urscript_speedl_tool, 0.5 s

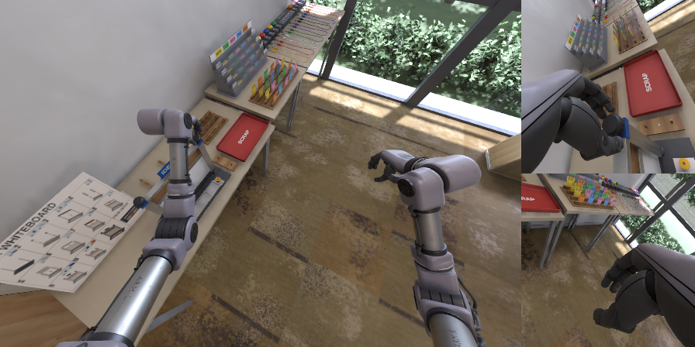R 400 538 278, 0 100 0, 0 0 100, 33, tips 15 23 124, 23 70 125, 5 71 125, -11 40 66, -27 37 59. L -264 566 454, 0 100 0, -14 0 -99, 37, tips 15 -21 124, 23 -74 125, 5 -72 125, -12 -41 57, -28 -40 52. Base. Head 0 63. Camera 885, 0 89 45, 100 0 0

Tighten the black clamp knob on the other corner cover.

speedl(in_tool([0.000, 0.000, 0.000, 0.00, 0.00, 0.00]), a=5) # right
rq_move(167) # right
set_thumb([0.000, 0.000, 0.000]) # right
set_index([0.000, 0.000, 0.000]) # right
set_middle([0.000, 0.000, 0.000]) # right
set_ring([0.000, 0.000, 0.000]) # right
set_little([0.000, 0.000, 0.000]) # right
speedl(in_tool([0.001, -0.001, 0.001, 0.00, 0.01, -2.05]), a=5) # left
rq_move(181) # left
set_thumb([0.000, -0.013, 0.000]) # left
set_index([-0.001, 0.012, 0.000]) # left
set_middle([0.000, 0.010, 0.000]) # left
set_ring([0.000, 0.000, 0.010]) # left
set_little([0.001, 0.002, 0.009]) # left
set_base([0.000, 0.000, 0.000])
set_head([0.00, 0.00])
